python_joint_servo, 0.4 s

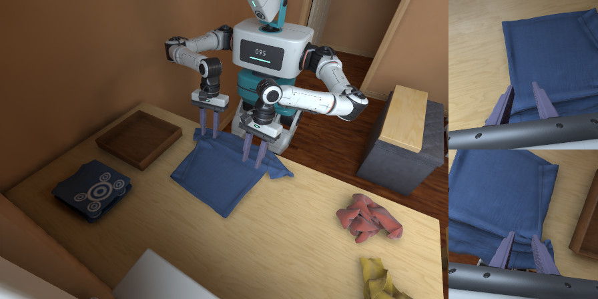R joints 95 14 -84 81 -93 94 -123, 518 -21 86, 14 2 -99, 18 -98 0, 39. L joints 86 36 -71 87 -102 98 -137, 563 191 87, 20 -2 -98, -10 -100 0, 42. Torso joints 203. Base. Camera 1072 401 690, -59 -38 -71, -54 84 0
right.servo_j([1.664, 0.237, -1.462, 1.418, -1.619, 1.642, -2.141])
right.gripper.move(0.039)
left.servo_j([1.507, 0.624, -1.246, 1.524, -1.780, 1.707, -2.385])
left.gripper.move(0.042)
torso.move(0.203)
base.move(0.000, 0.000, 0.000)

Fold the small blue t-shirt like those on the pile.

right.servo_j([1.662, 0.235, -1.464, 1.409, -1.619, 1.641, -2.146])
left.servo_j([1.506, 0.619, -1.248, 1.513, -1.781, 1.705, -2.392])
base.move(0.016, 0.000, 0.000)
